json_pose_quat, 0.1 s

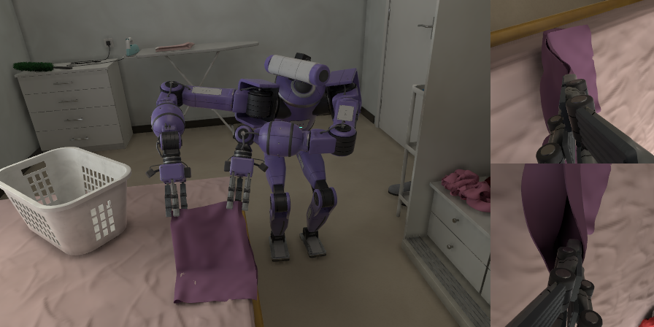R 569 -536 679, 50 0 -87, 87 0 50, 0. L 569 -322 679, 49 -21 -85, 86 0 50, 0. Camera 1687 -349 1375, -90 5 -43, 9 99 -7
{"right": {"position": [0.569, -0.536, 0.679], "rotation": [0.185, 0.683, 0.683, 0.182], "gripper": 0.000}, "left": {"position": [0.569, -0.322, 0.679], "rotation": [0.255, 0.697, 0.661, 0.112], "gripper": 0.000}}

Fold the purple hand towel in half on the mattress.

{"right": {"position": [0.541, -0.535, 0.654], "rotation": [0.174, 0.686, 0.684, 0.176]}, "left": {"position": [0.542, -0.321, 0.654], "rotation": [0.248, 0.698, 0.664, 0.101]}}
